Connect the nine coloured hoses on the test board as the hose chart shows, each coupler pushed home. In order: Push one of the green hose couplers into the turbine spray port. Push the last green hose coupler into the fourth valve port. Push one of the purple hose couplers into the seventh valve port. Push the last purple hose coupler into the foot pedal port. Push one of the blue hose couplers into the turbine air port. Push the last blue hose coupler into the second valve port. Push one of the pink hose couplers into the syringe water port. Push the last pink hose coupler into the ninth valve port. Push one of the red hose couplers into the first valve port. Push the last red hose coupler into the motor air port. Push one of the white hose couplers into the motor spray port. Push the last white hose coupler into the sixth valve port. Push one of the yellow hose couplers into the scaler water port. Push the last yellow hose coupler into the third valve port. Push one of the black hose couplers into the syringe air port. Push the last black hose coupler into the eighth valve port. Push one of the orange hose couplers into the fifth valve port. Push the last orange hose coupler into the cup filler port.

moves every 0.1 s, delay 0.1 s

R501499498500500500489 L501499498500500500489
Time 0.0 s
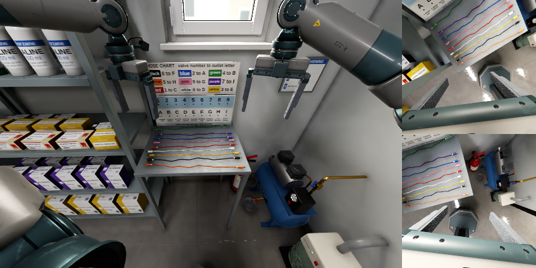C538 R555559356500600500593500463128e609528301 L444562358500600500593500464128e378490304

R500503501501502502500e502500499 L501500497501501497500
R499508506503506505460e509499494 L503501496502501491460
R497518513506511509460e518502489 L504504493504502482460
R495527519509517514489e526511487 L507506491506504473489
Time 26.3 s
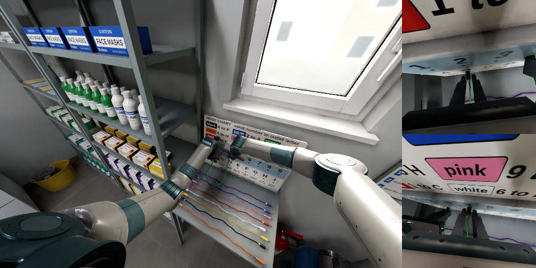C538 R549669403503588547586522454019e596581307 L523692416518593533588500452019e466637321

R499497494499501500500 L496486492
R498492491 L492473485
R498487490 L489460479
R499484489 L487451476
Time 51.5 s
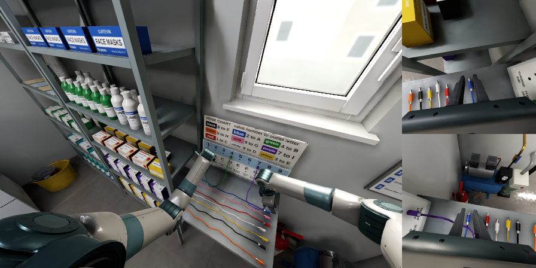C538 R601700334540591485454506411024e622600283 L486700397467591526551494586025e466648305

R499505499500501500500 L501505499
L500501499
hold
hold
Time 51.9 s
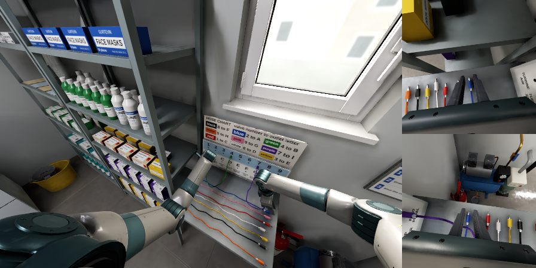C538 R601702334539590484452505412024e620603284 L487702397465590525549495587025e468647306

R496502501 L503503497
R493506503500501500503 L506506495
R489512505 L511512492500499500500
R487515506500501500496 L512515491
R489517505 L511517493
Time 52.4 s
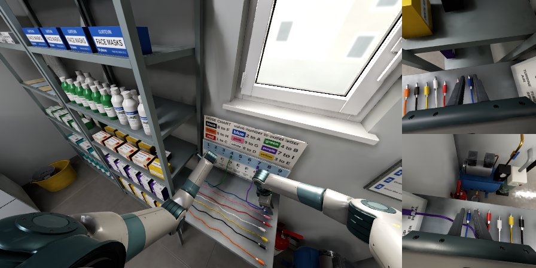C538 R599705335539590483452505413027e617604285 L489705396465591525548495587025e470647305

R493515503 L507516495
R496512501 L503512497
R498509500 L501508498
L500504499
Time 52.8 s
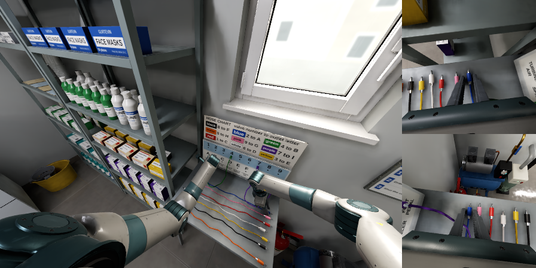C538 R596710337539590483451505413023e612608287 L492711394465590524548495588025e472647304

R499501499501500500477 L500501500500500500475
hold
hold
hold
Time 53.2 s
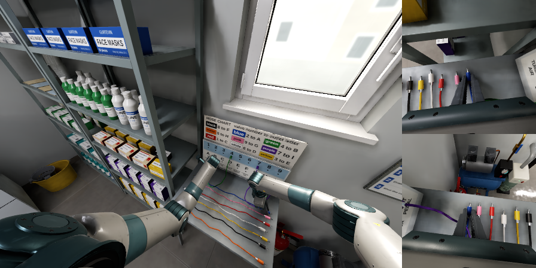C538 R596712337539591484451505413012e612609287 L492712394465590524548495588013e473647305

L499500499500500499500
R500496499502499501500 L498496499500500497500
R499491497506499503500 L497491497500501493500
R496484491511497505500 L494484491501503488500
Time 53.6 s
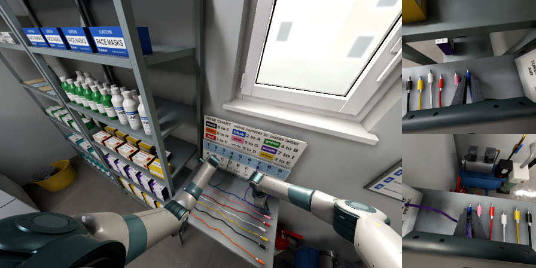C538 R596712337539591484451505413012e612608287 L492712394466591524548495588013e472648304

R491478482515495507500 L490478482503505484500
R483478469518491505500 L483478469505509482500e458527456
R475477463520487503500 L479477461508513482500e449527446
R468470470517482501500 L483470464509518485500e448521453
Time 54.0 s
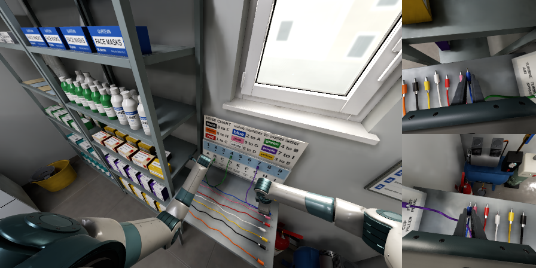C538 R593705331533594502456517412012e626605277 L489705388484595529551483584013e462654293

R465459486513477500500 L492459473508523489500
R465447505508474498500 L503447484506527494500
R466440518505471496500e501465522 L510440493505530497500
R466439526503470495500 L515439499505531500500
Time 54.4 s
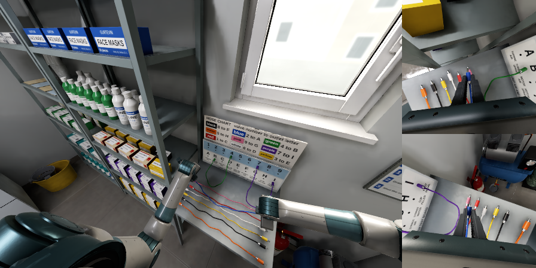C538 R582692326529592527480534408012e634601272 L486692379507592539567467566013e446660281

R467444530502470495500 L516443503505531502500
R468457537502472495500 L517456511505529507500
R470469546502473496500 L518469520505528511500
R471481554501474496500 L520481529505527515500
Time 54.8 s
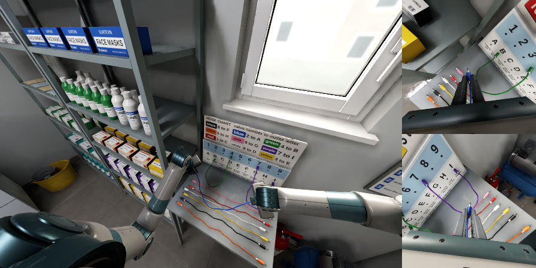C538 R571673336522589540516537409012e632587281 L492673379519590540587466535013e439656291

R472487558501475496500 L520487533505526516500
R472489559501475495500 L521489535505525517500
R472489559502475495500 L521489535506525517500
R472489558502475496500e474480525 L520489535506526517500
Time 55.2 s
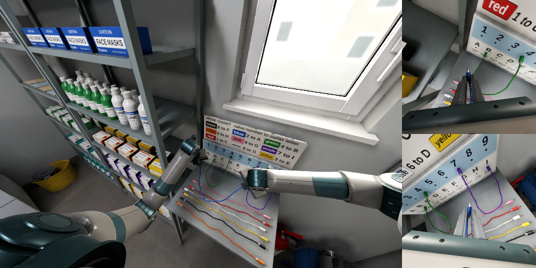C538 R560667356513588546546536418012e624579291 L499668390514591540598483503013e439648308

R472489558502475496500 L520489534506526517500
R473489557501475496500 L520490534506525517500
R474490555501476496500 L519493534506524516500
R479491546501480497500 L515504530505520513500
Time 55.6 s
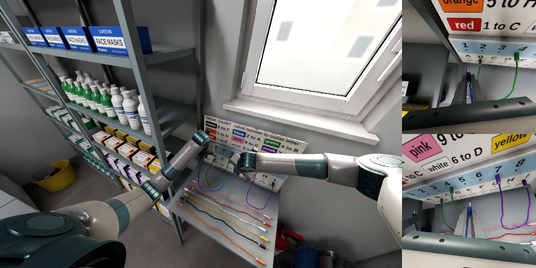C538 R550664377503587550570533437012e614572300 L506664403507590542596505471013e443638323

R484493534502485497500 L509516524504515509500
R491495518 L502533517503509505500
R496497507501496499500 L497545512
L493553508
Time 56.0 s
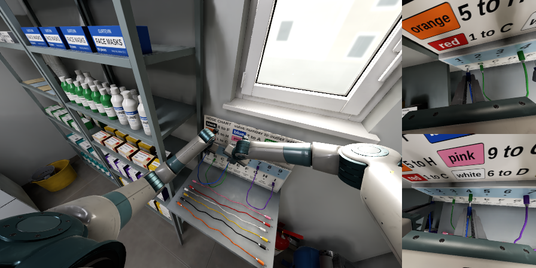C538 R544662390497586551583531453012e606569305 L510669413504589545586520453013e445633329

L493553507
R500500498 L495544506
L497533506
L500518505
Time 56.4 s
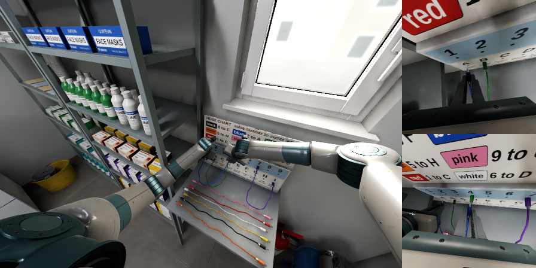C538 R544661391496586551583531454012e605569305 L508687417504589546585520452013e445636326

L501508504
L502501502
L502499501
hold
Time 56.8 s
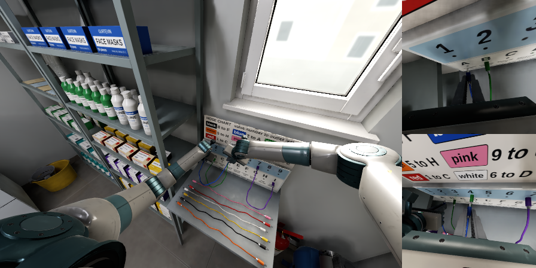C538 R543662391496586551583531454012e605569305 L508692419505589546586520453013e446636325

hold
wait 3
L501498498
R501499498
hold
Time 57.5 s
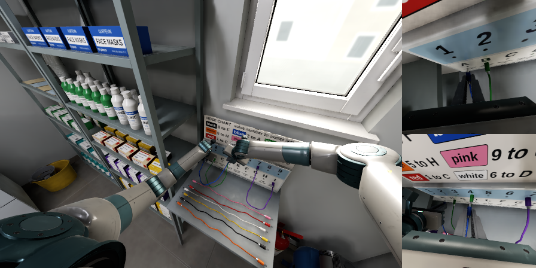C538 R543662391496586551583531454012e605569305 L508692419505589546586520453013e447636325

hold
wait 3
L501499499
L502499501
L502499502500500501500
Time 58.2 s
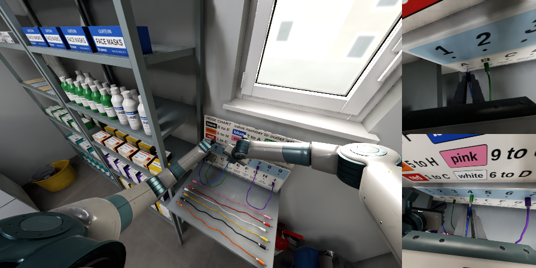C538 R544662391496586551583531454012e605569305 L508692419505589546586520453013e447636325

L503498504
L503498504
L503498505
L504498505
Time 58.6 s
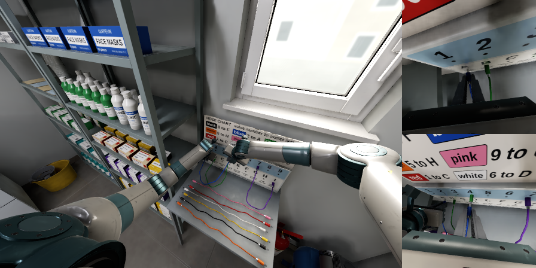C538 R544662391496586551583531454012e605569305 L509692421504589546586521453013e449635327

L504498506
L504498507
L504498506
L505498508
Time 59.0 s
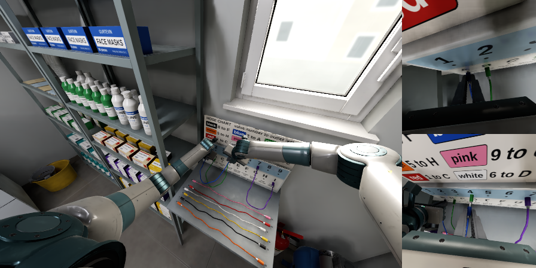C538 R544662391496586551583531454012e605569306 L510692423503589545585521452013e451633328

L505498508
hold
hold
hold
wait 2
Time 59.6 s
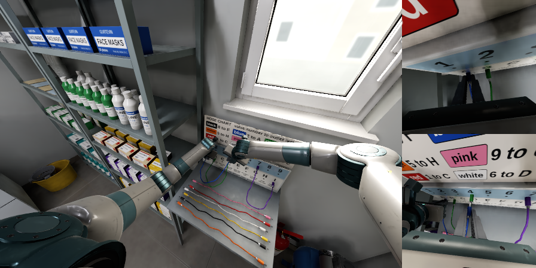C538 R544662391496586551583531454012e606569306 L511692424503589545585521452013e453632330

L501498501e497498502
L499498497
hold
hold
L500498497
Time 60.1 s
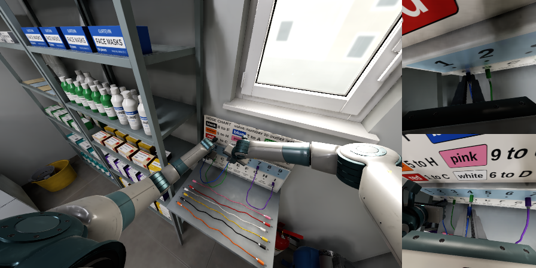C538 R544662391496586551583531454012e605569305 L510692423504589546586521453013e450633328

hold
hold
hold
hold
L500498498
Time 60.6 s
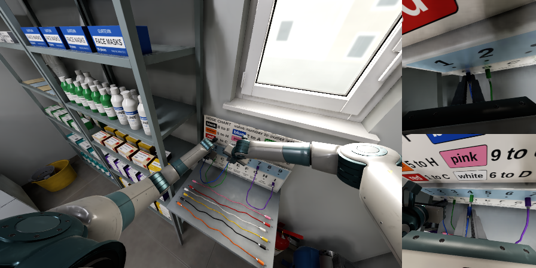C538 R544662391496586551583531454012e605569305 L510692423504589546586521453013e450633328

hold
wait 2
L500498498500500500515
L500498498500500500506
hold
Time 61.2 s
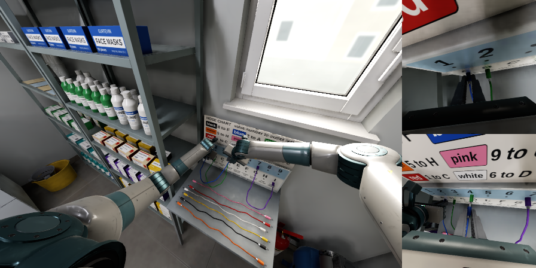C538 R544662391496586551583531454012e605569305 L510692423504589546586521453028e450633328

hold
hold
L499494496
L498488491
L497476484
